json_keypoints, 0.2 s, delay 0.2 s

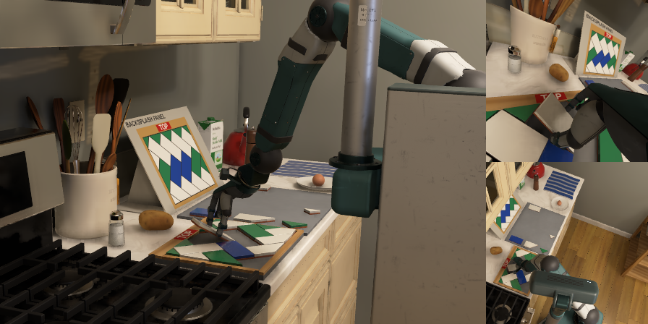R 286 567 54, -21 22 -95, 72 69 0, 32, tips 15 14 125, 16 77 126, 7 45 63. Base. Camera -1165 -19 540, 92 33 -20, 34 -94 3
{"arm": {"points": [311.4, 540.8, 168.2, 267.7, 549.0, 53.8, 305.1, 584.6, 53.7], "thumb": [15.2, 14.4, 124.6], "index": [15.8, 76.9, 125.6], "middle": [6.7, 45.2, 62.5]}, "base": [0.0, 0.0, 0.000]}

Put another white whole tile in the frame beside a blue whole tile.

{"arm": {"points": [307.3, 544.2, 154.5, 268.8, 558.3, 40.2, 295.2, 583.5, 40.3], "thumb": [16.2, 24.6, 123.5], "index": [16.7, 66.2, 124.3], "middle": [6.7, 45.2, 62.4]}, "base": [-0.1, 0.0, 0.000]}
